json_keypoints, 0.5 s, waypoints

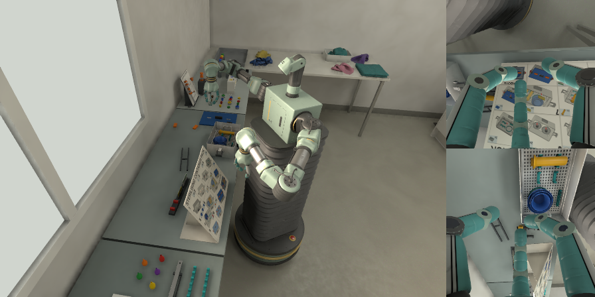R 323 -419 327, 0 1 -100, -41 91 0, 29, tips 0 -40 146, 12 7 147, -12 7 147. L 354 150 239, -10 -14 -98, 11 98 -15, 28, tips 0 40 147, 11 -7 147, -12 -7 147. Base. Camera 829 993 1143, -30 -72 -63, -93 38 2
{"right": {"points": [322.5, -419.3, 447.0, 332.7, -441.1, 326.9, 312.3, -396.3, 327.1], "thumb": [0.0, -39.7, 146.3], "index": [12.5, 7.2, 146.7], "middle": [-11.9, 6.9, 146.8]}, "left": {"points": [366.0, 167.2, 357.3, 356.5, 173.9, 235.4, 351.3, 126.3, 242.8], "thumb": [0.0, 39.9, 147.2], "index": [11.2, -7.3, 146.9], "middle": [-11.6, -6.7, 147.1]}, "base": [0.0, 0.0, 0.000]}

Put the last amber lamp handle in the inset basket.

{"right": {"points": [321.7, -418.8, 447.5, 332.0, -440.3, 327.4, 311.7, -395.7, 327.6], "index": [12.4, 7.0, 146.9], "middle": [-12.6, 7.1, 147.1]}, "left": {"points": [365.3, 167.6, 357.4, 355.9, 174.6, 235.6, 350.7, 126.8, 242.9], "thumb": [0.0, 39.7, 147.1], "index": [11.0, -7.1, 146.9], "middle": [-11.7, -6.7, 147.0]}, "base": [55.0, 94.8, -0.002]}
